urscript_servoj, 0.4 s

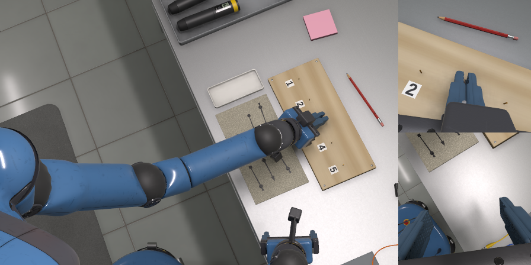R joints -16 5 111 15 -94 138, 502 -34 139, 25 35 -90, 87 -48 6, 94. L joints -3 24 53 -15 -26 18, 747 205 34, 78 7 -62, 9 -100 0, 5. Torso joints 733. Camera 314 -241 1672, 8 33 -94, 87 -48 -9
servoj([-0.2846, 0.0856, 1.9324, 0.2658, -1.6443, 2.4156]) # right
rq_move(0) # right
servoj([-0.0545, 0.4246, 0.9255, -0.2623, -0.4562, 0.3225]) # left
rq_move(242) # left
set_torso([0.733])

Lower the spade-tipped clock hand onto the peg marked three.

servoj([-0.0531, 0.4277, 0.9064, -0.2675, -0.4400, 0.3276]) # left
rq_move(212) # left
